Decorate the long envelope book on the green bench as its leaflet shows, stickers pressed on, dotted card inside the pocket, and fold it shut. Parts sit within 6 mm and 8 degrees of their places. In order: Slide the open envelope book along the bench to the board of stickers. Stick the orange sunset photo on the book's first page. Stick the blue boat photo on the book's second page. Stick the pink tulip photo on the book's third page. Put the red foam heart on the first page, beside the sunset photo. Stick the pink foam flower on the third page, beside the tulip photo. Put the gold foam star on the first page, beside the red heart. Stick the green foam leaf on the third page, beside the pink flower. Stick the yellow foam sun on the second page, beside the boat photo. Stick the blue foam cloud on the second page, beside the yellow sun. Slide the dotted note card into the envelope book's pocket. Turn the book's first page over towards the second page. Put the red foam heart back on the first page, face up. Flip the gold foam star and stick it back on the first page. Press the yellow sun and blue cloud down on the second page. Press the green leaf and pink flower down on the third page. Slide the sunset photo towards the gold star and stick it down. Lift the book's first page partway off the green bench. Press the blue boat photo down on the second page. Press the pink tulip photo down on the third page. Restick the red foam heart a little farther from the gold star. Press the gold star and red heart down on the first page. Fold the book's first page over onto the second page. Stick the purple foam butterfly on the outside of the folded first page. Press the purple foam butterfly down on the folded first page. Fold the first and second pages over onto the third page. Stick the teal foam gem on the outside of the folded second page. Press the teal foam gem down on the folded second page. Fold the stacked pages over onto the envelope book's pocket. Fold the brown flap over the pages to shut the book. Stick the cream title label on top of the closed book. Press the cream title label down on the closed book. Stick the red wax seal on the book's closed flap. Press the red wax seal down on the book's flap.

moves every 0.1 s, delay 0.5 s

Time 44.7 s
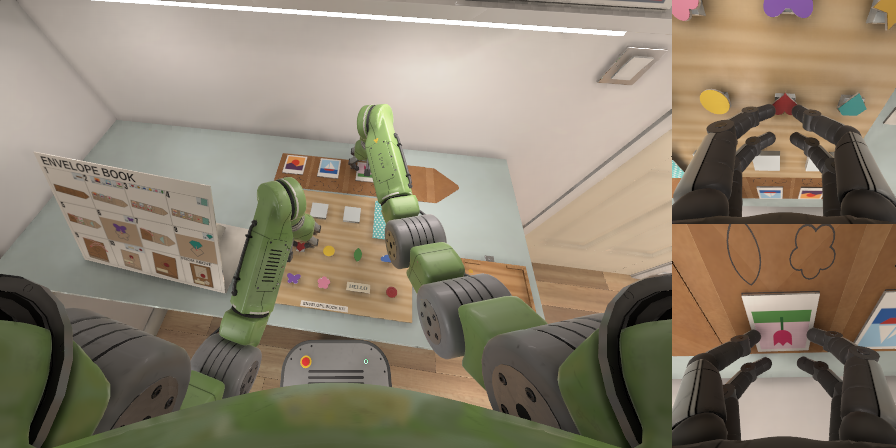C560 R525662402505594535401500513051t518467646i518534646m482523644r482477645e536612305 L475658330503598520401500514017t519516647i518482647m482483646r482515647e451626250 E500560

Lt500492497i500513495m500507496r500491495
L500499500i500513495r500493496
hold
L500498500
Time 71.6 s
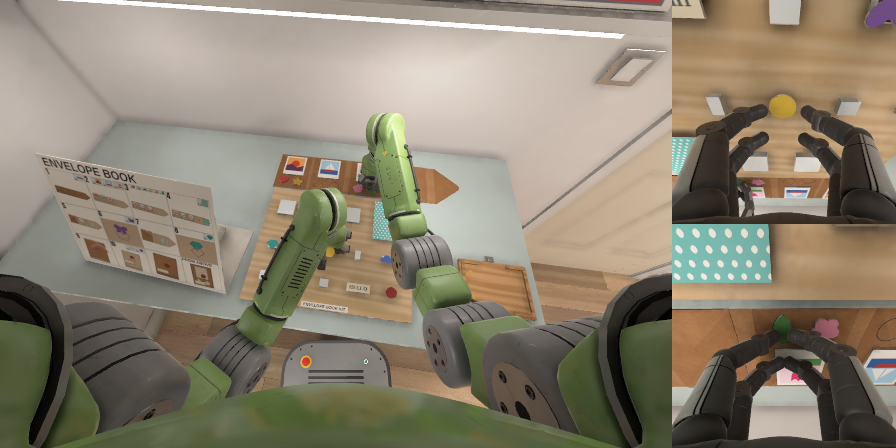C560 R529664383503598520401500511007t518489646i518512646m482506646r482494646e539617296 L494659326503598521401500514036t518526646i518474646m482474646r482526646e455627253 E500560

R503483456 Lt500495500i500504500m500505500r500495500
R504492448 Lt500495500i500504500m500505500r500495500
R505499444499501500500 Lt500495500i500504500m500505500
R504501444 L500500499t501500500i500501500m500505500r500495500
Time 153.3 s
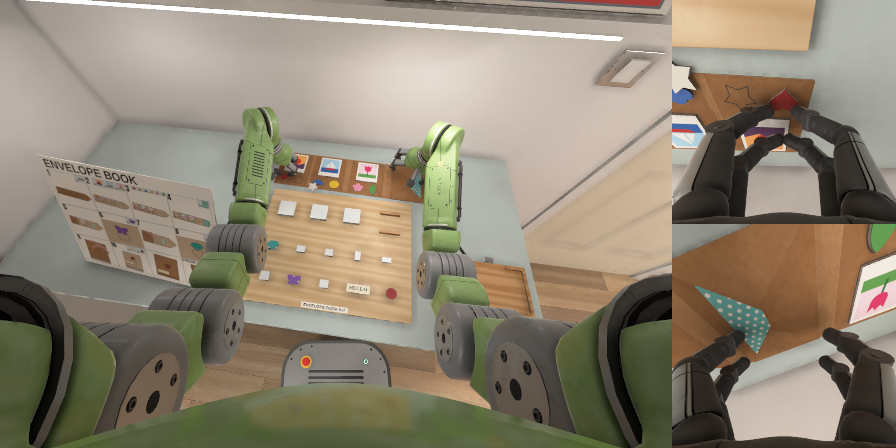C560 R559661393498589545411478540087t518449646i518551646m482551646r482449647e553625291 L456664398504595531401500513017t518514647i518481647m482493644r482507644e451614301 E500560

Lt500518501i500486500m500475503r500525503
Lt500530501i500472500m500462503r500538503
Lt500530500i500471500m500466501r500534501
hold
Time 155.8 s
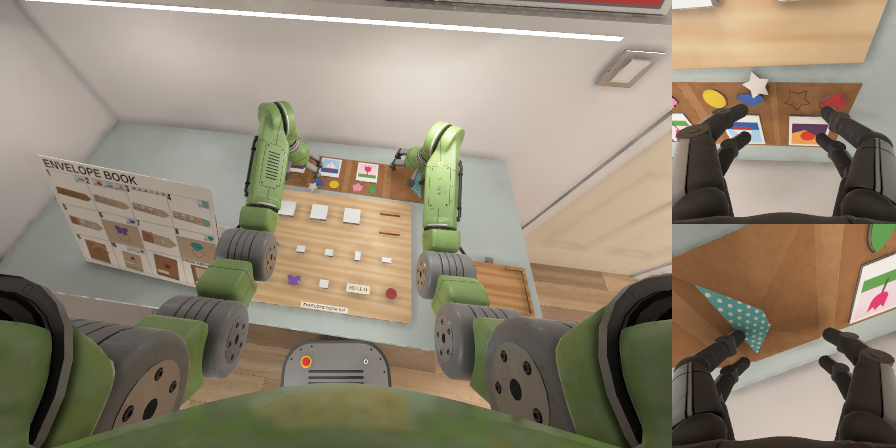C560 R559661393498589545411478540087t519449647i518551646m482551646r482449647e553625291 L476657388512596526403506524080t518548646i518452647m482452647r482548647e458615297 E500560

L500509499
Rt500498500
hold
hold
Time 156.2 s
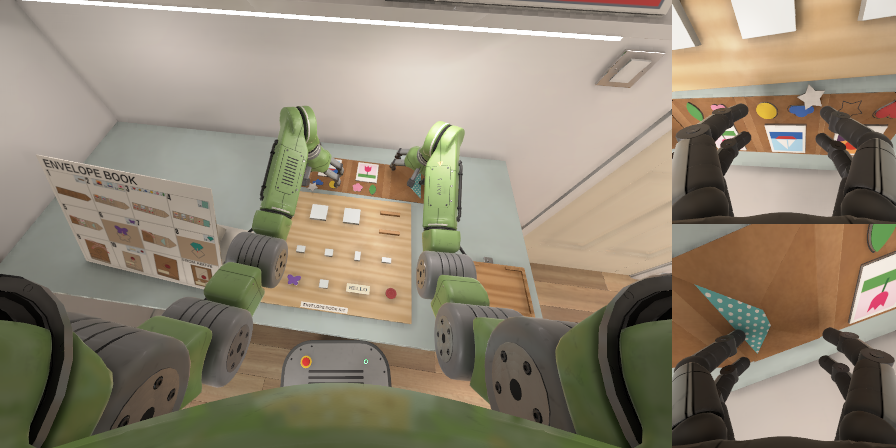C560 R559661393498589545411478540087t519449647i518551646m482551646r482449647e553625291 L489659383518596521405511529080t518548646i518452647m482452647r482548647e461616296 E500560

L500501499
L500504499
Rt501498500 L500505499
L499504499500501500500
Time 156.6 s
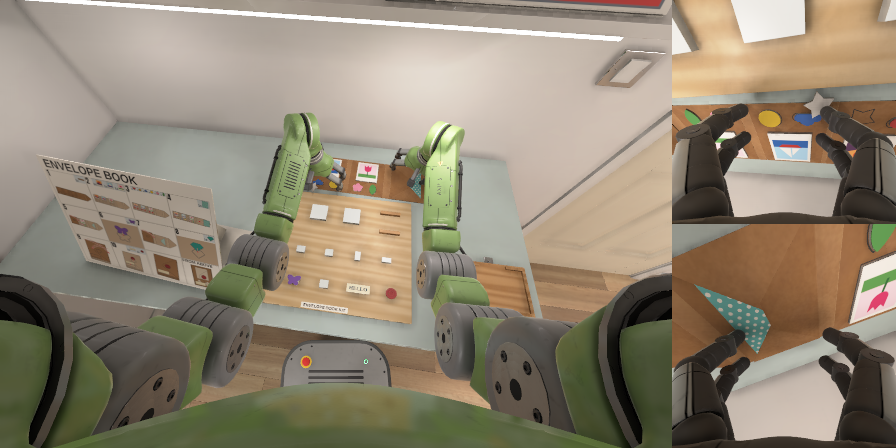C560 R559661393498589545411478540087t518449647i518551646m482551646r482449647e553625291 L490662383518596521405512530080t518548646i518452647m482452647r482548647e461617295 E500560

hold
hold
hold
L500502499t501501501
L500500499
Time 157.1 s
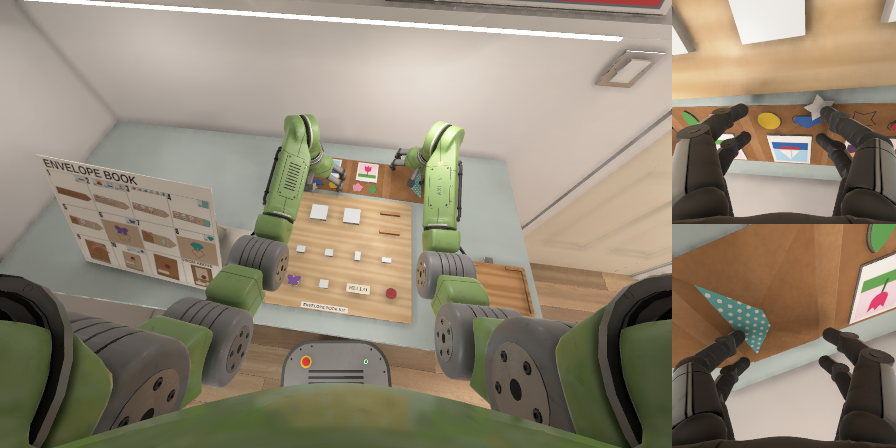C560 R559661393498589545411478540087t518449647i518551646m482551646r482449647e553625291 L490663383518596521405511529080t518548646i518452647m482452647r482548647e461618295 E500560

L500498499
L500496499
L500491499
L499486499
L499484500
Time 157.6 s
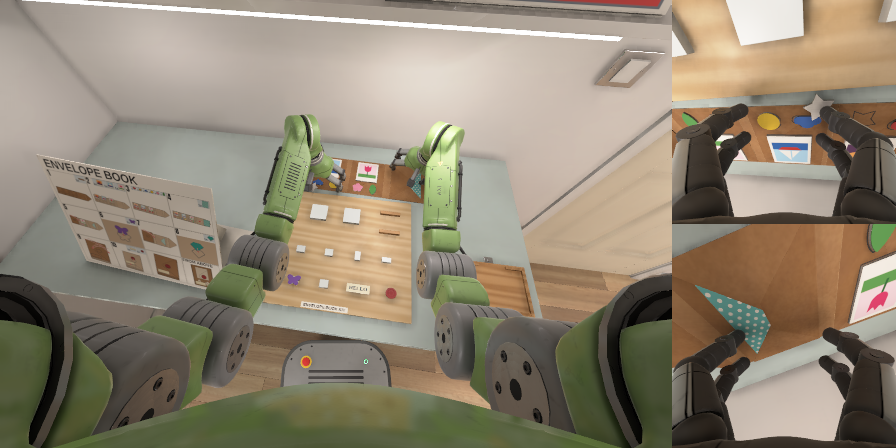C560 R559661394498589545411478540087t519449647i518551646m482551646r482449647e553625291 L490663383518596521405511530080t518548647i518452647m482452647r482548647e461617296 E500560

L500484500
L500489499
hold
hold
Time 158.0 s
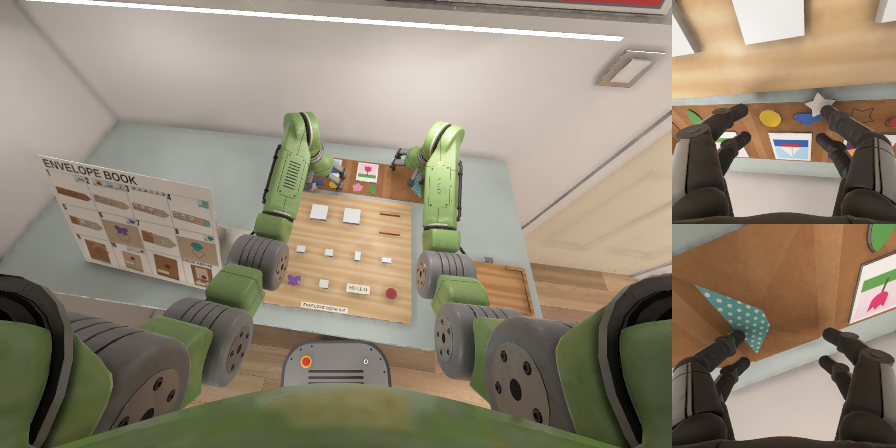C560 R559661393498589545411478540087t519449647i518551646m482551646r482449647e553625291 L490659382518596521405511530080t519548647i518452647m482452647r482548647e461617295 E500560

L500500500
Rt500499500
hold
hold
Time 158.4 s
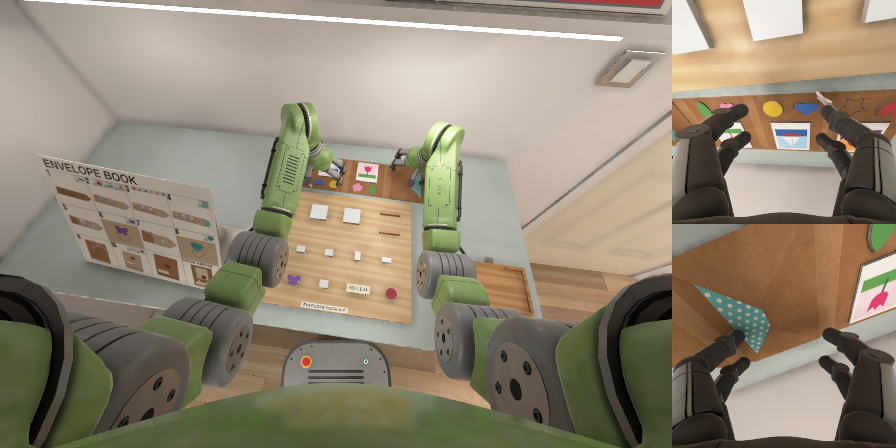C560 R559661393498589545411478540087t519449647i518551646m482551646r482449647e553625291 L490655382518596521405512530080t519548647i518452647m482452647r482548647e461615296 E500560

L500498500500503500500
L499497501499506500500
L499497503499510501500
L500498505500513501500
L501499506500516500500
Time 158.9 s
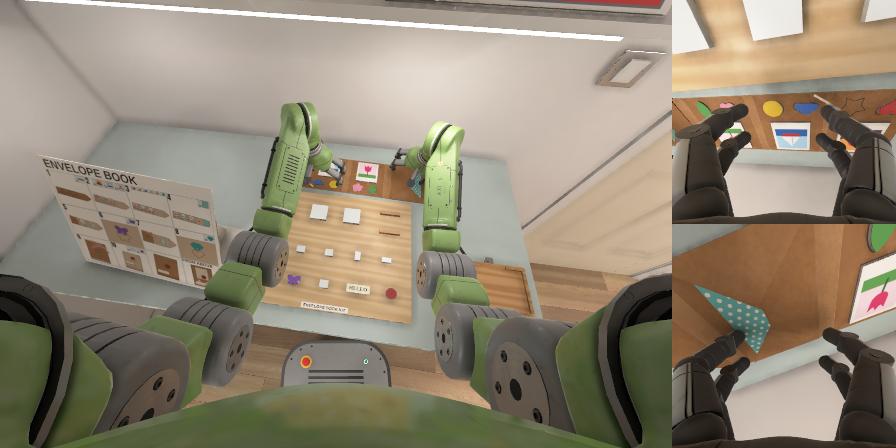C560 R559661393498589545411478540087t518449646i518551646m482551646r482449647e553625291 L490655382519596521405512530080t519548647i518452647m482452647r482548647e461615296 E500560

L501500507500518500500
L501500507500519500500
L501499507501519500500
L500500507501518500500
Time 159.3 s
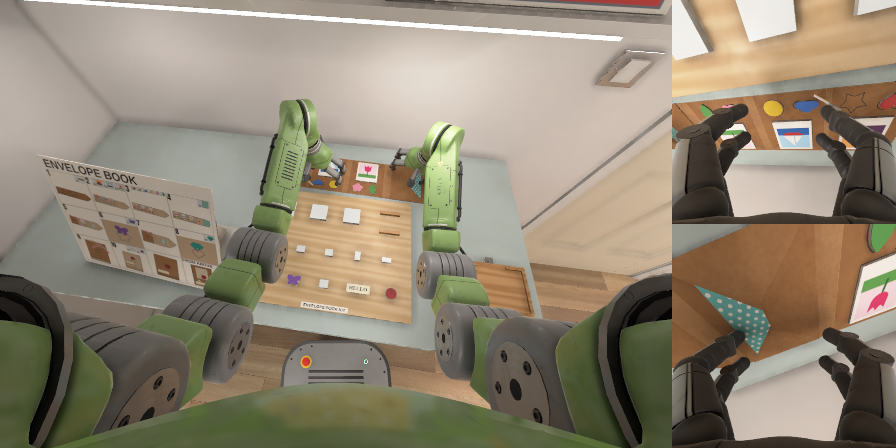C560 R559661393498589545411478540087t518449646i518551646m482551646r482449647e553625291 L490654383520596518408511538080t519548647i518452647m482452647r482548647e461613298 E500560

L499501507500517499500
L499500506500514500500
L500500504500510500500
L501503501500506500500
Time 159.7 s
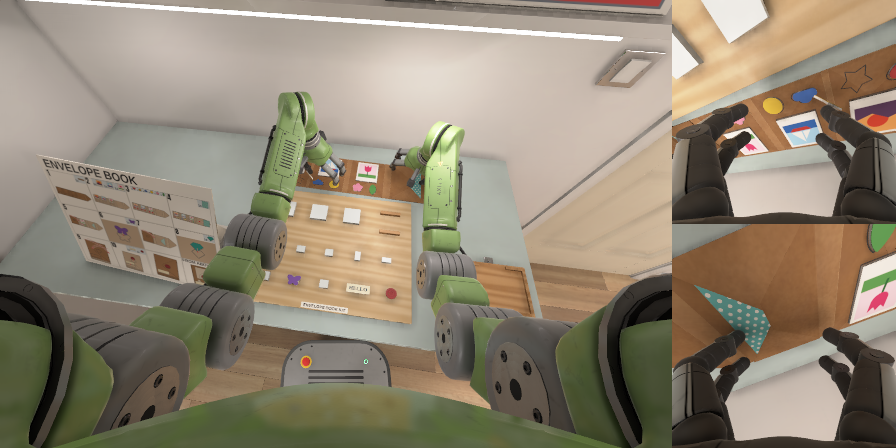C560 R559661393498589545411478540087t518449646i518551646m482551646r482449647e553625291 L490654386524596512423511563080t519548647i518452647m482452647r482548647e461608305 E500560

L501504500500503500500
hold
Rt501499501
hold
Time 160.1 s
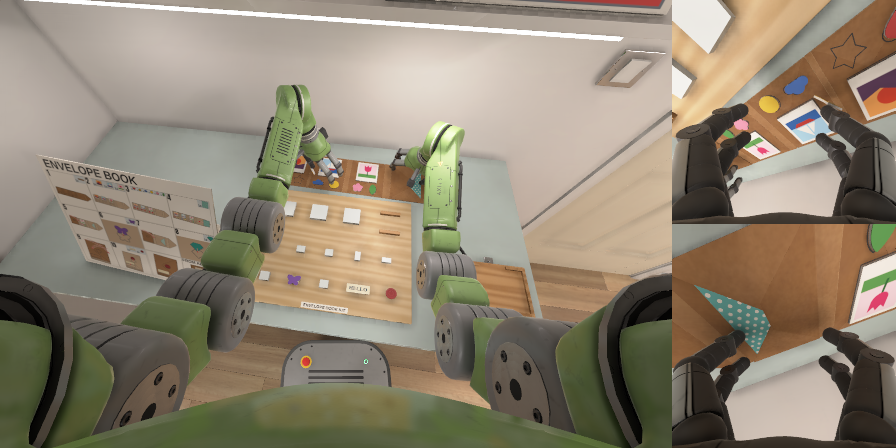C560 R559661393498589545411478540087t518449646i518551646m482551646r482449647e553625291 L490655389526596507438512578080t519548647i518452647m482452647r482548647e461603309 E500560

hold
hold
L501503499
L504506499
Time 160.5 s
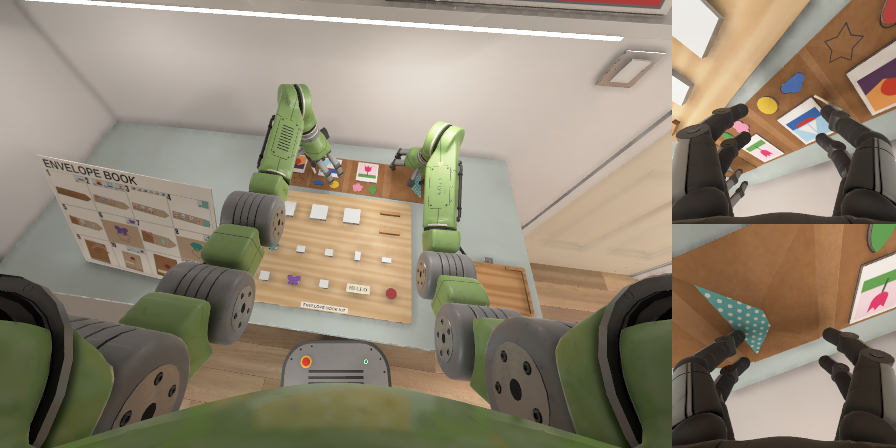C560 R559661393498589545411478540087t518449646i518551646m482551646r482449647e553625291 L491656390527596505443512581081t519548647i518452647m482452647r482548647e461602311 E500560

Rt501498500 L506505499501500499500
L507502499
L508501499
Rt500498499 L508501499
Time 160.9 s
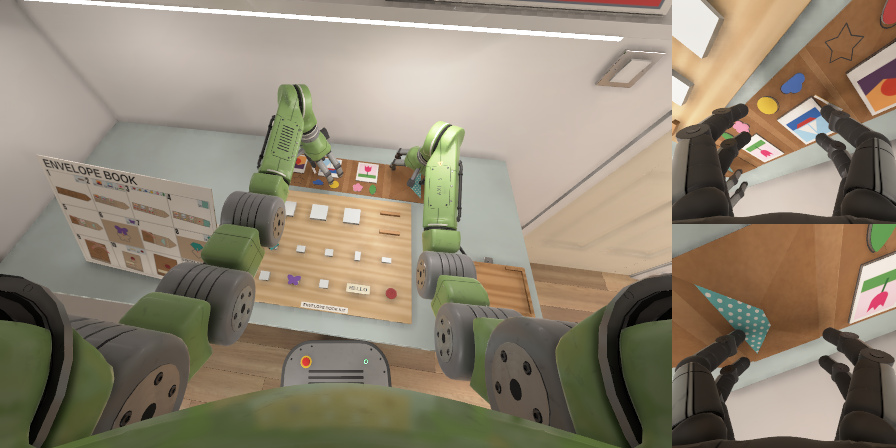C560 R559661393498589545411478540087t519449647i518551646m482551646r482449647e553625291 L491656390527596505443512581081t519548647i518452647m482452647r482548647e461602311 E500560

L508502499
L508502499
L509502499
L509504499
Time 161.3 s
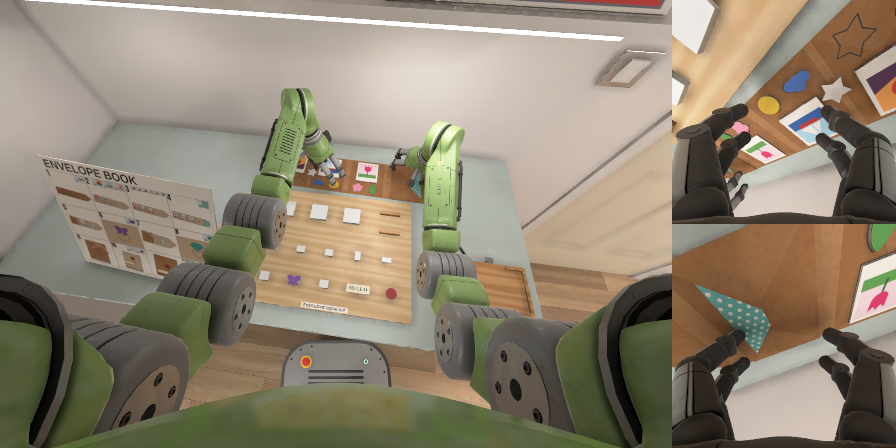C560 R559661393498589545411478540087t519449647i518551646m482551646r482449647e553625291 L493658390527596506443511581081t519548647i518452647m482452647r482548647e462603310 E500560

L509505499
L508505499
Rt501499501 L508505499
L509504499
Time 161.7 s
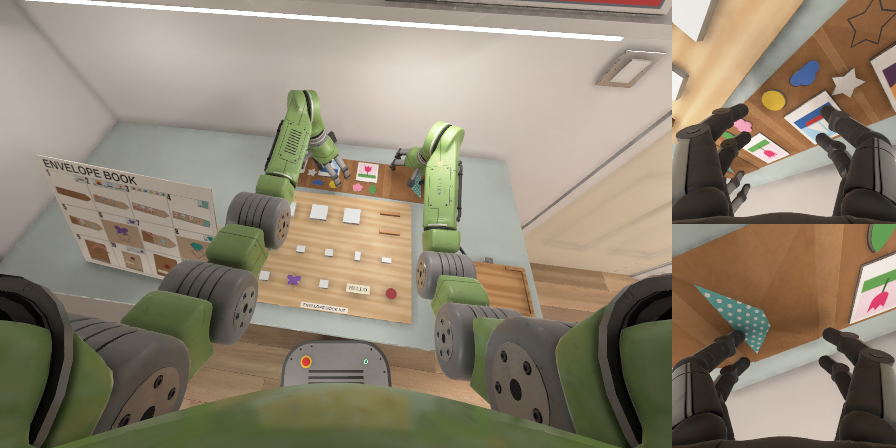C560 R559661393498589545411478540087t518449646i518551646m482551646r482449647e553625291 L496659390527596506443511581081t519548647i518452647m482452647r482548647e463602310 E500560

L510502499
L510500499
L509498499t499499499
L508495499
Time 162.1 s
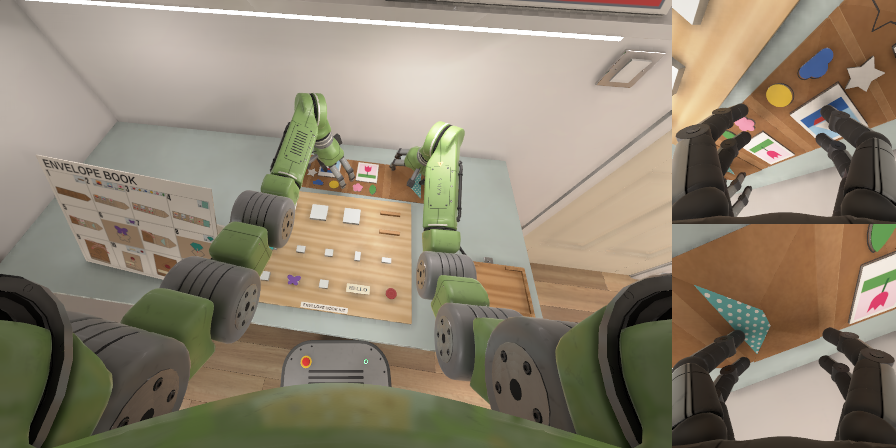C560 R559661393498589545411478540087t518449646i518551646m482551646r482449647e553625290 L501662390527596506443511581081t519548647i518452647m482452647r482548647e466602311 E500560

L505488498500500500500
Rt500498500 L503483498
L501488498
hold
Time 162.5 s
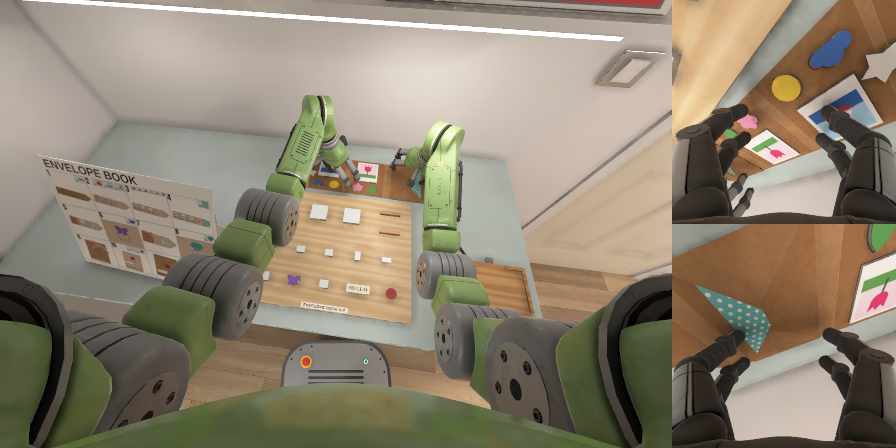C560 R559661393498589545411478540087t519449647i518551646m482551646r482449647e553625291 L504662390527596506443511581081t519549647i518452647m482452647r482548647e467601311 E500560

hold
L499499499
hold
Lt500501500
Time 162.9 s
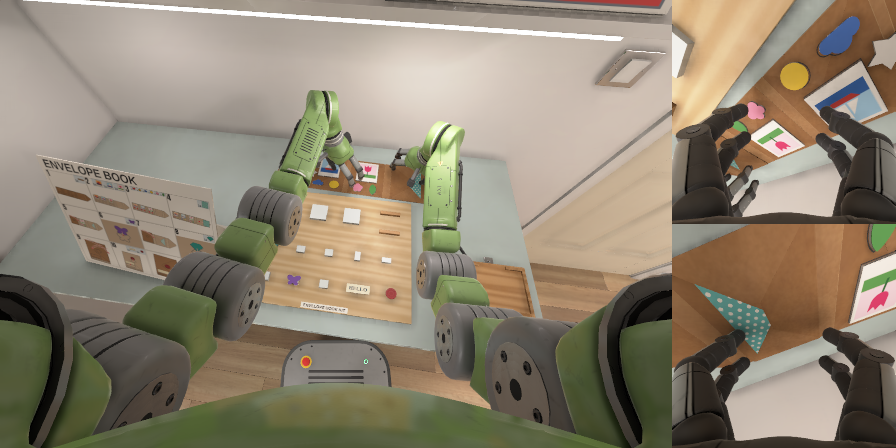C560 R559661393498589545411478540087t519449647i518551646m482551646r482449647e553625291 L507658389527596506443511581080t518548646i518452647m482452647r482548647e469600311 E500560

Lt500509501i500491500m500492500r500509500
Lt500527497i500473497m500473497r500527497
Lt500542488i500458489m500458489r500543489
Lt500542482i500457483m500457483r500543483
Li500470484m500470484r500530484
Lt500513491
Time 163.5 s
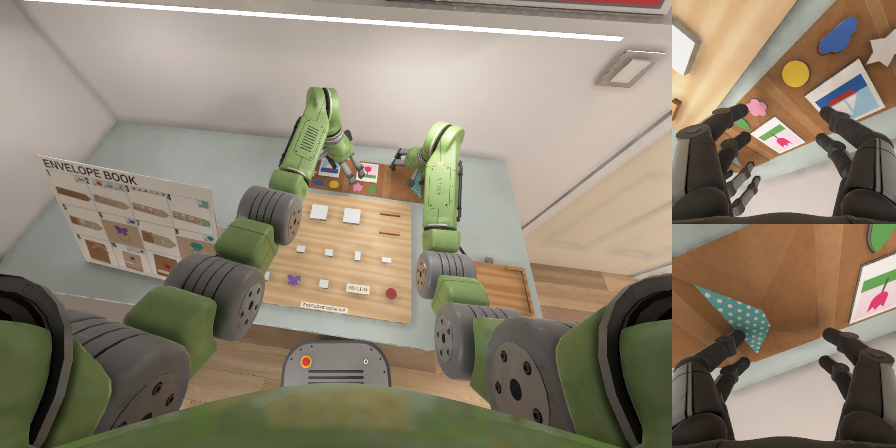C560 R559661393498589545411478540087t518449647i518551646m482551646r482449647e553625291 L507657389527596506443511581080t518548646i518452647m482452647r482548647e469600311 E500560

hold
Lt500503495
Lt500500498
hold
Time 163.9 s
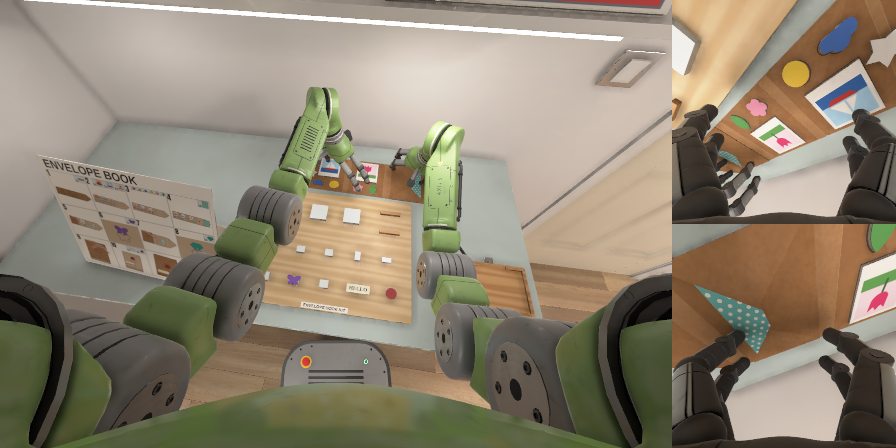C560 R559661393498589545411478540087t518449647i518551646m482551646r482449647e553625291 L507657389527596506443511581126t518588637i518413639m482413639r482587639e469600311 E500560

L500500500500499500500
L500501501500495500500
L501502502500491500500
L502503503501487500500
